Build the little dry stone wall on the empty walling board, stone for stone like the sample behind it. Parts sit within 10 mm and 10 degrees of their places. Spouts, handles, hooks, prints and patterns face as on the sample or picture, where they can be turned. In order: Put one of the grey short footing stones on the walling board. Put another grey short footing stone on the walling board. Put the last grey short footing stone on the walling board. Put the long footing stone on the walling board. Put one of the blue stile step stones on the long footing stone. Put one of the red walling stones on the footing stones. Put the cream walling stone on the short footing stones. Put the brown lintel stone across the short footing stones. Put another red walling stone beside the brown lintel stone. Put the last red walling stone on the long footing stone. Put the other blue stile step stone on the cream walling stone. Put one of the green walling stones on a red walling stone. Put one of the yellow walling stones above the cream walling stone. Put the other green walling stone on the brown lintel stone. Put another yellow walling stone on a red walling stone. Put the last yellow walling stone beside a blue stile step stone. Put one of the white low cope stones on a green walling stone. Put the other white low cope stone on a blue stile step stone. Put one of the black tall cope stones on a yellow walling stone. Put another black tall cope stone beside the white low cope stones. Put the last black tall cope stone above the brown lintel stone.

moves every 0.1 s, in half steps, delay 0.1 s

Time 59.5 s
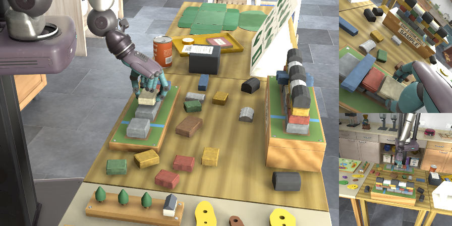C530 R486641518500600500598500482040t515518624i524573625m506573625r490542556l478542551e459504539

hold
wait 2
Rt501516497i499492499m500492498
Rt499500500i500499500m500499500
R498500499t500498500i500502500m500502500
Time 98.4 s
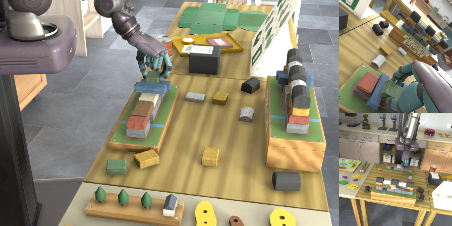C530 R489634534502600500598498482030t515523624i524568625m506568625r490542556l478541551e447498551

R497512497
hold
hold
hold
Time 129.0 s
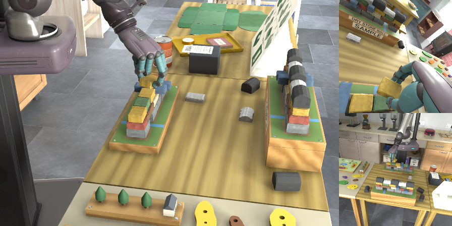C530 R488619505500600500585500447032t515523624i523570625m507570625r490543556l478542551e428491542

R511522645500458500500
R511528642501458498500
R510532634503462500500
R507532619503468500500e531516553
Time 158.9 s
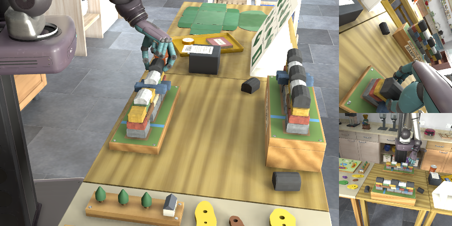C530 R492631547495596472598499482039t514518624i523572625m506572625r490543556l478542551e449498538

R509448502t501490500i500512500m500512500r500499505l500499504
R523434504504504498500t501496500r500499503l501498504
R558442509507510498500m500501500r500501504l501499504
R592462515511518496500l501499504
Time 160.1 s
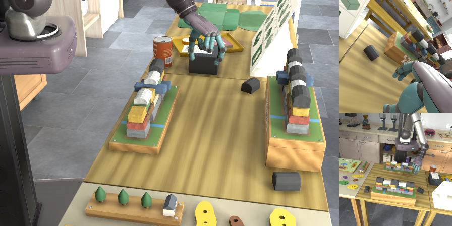C530 R532630555496599488590499457064t515507624i523586625m506586625r490540566l479539559e467510538

R621552521515526492500e584588506
R619552520515524492500
R609544519514522493500
R595536515510518495500
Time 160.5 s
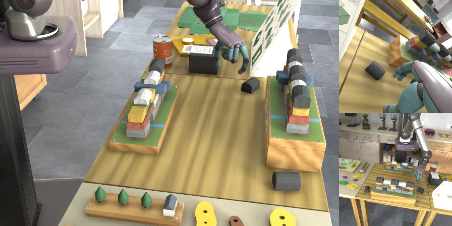C530 R552638559498600496583500444064t515507624i523586625m506586625r490540566l479539559e479524539

R572522514507512495500
R550514508505508497500
R529506503
R513502500501502498500
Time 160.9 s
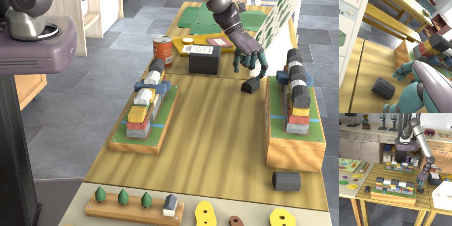C530 R563642561499600500579501439064t515507624i523586625m506586625r490540566l479539559e485532540

hold
hold
hold
R498516499t500505500i500495500m500495500
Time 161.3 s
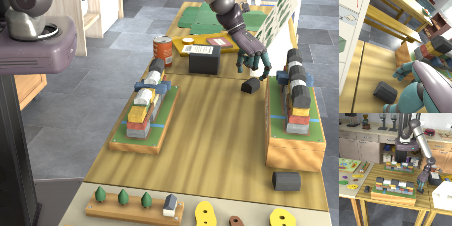C530 R565643561500600500579500438064t515507624i523586625m506586625r490540566l479539559e485532540

R500534497
R501550498500502500500t500505500i500495500m500495500
R501552498t500504500i500495500m500495500e519538508
R498544499t500504500i500495500m500495500e517534504
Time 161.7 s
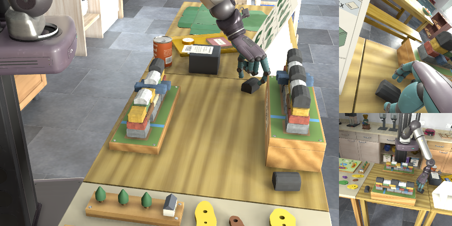C530 R565649561500600500578500438052t515513624i523580625m506580625r490540566l479539559e487536542

R498534499t500504500i500495500m500495500
R498520499t500504500i500495500m500495500
Rt500504500i500495500m500495500
R498502499t500504500i500495500m500495500
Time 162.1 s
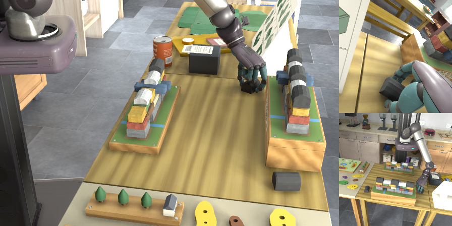C530 R565654561500600500578500437041t515518624i523573625m506573625r490540566l479539559e488539542

Rt500504500i500495500m500495500
Rt499504500i501500500m500501500
Rt500504499i500498499m500498499
R498492499t501516497i499492498m500493498r500500498l500501499
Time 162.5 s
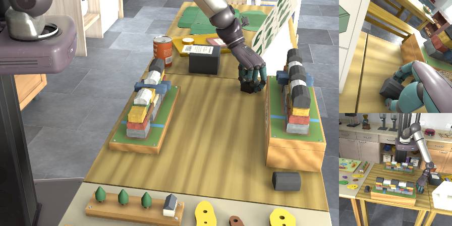C530 R565654561500600500578500438036t515520624i524571625m506572625r490540566l479539559e489540542

R498480499t502526492i498485496m500486495r500500497l501500497
R491460495t503530491i498484496m500485495l501500497
R478440486501496498500t503531491i498484496m499485495r500500497l501500497
R454426474501492498500r500500497
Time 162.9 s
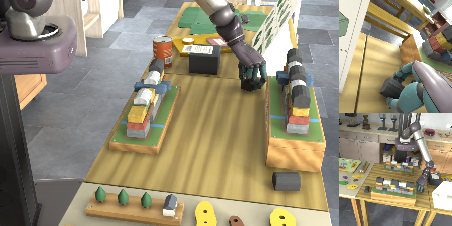C530 R564649561500600500578500438032t515522624i523569625m507569625r490540562l479539556e487536541

R425424458500486500500t503530490l500500498
R405426446500482500500r500500497l500500498e428398458
R393434438500480500500e420400456
R385440435500480500500i499483495r500501497l500501498e415406458
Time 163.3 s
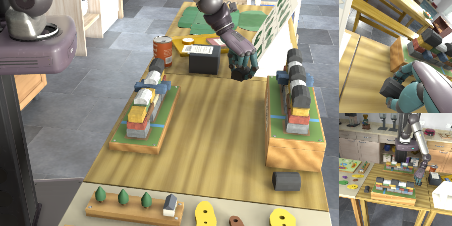C530 R551638554501600500583500445032t516522624i523570625m506570625r491540559l479539553e476520535

R382448435499478502500
R380452435499478502500
R378456434499478502500r499501499l500501499
R378460434502478501500
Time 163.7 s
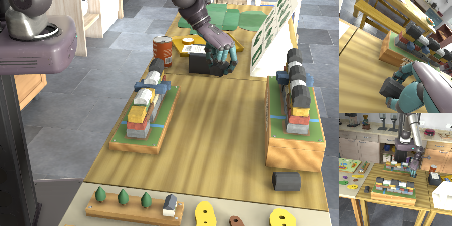C530 R533630543501600500590499455032t516522624i524569625m506570625r490541557l479540552e461506530

R376464432502478501500
R376468432502478501500r500501499l500501499
R375472431500478500500
R376478432499478502500
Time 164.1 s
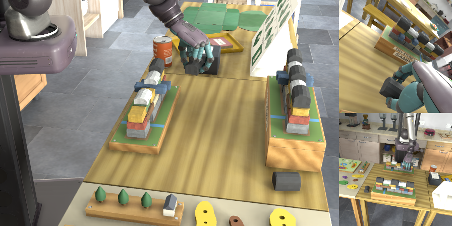C530 R514624532501600500594499467032t516522624i524569625m506570625r490542556l478542551e444496526

R376484432499478502500
R384492436499480502500
R394500442500482500500
R411506454502486501500
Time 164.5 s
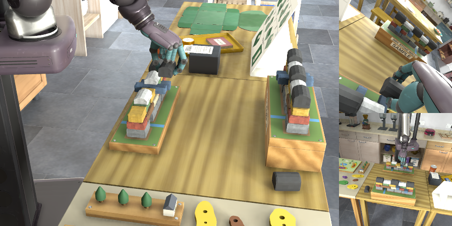C530 R495623522501600500597499478032t516522624i524569625m506570625r490542556l478542551e429492519

R435508466
R457506477500494500500
R478504486
hold
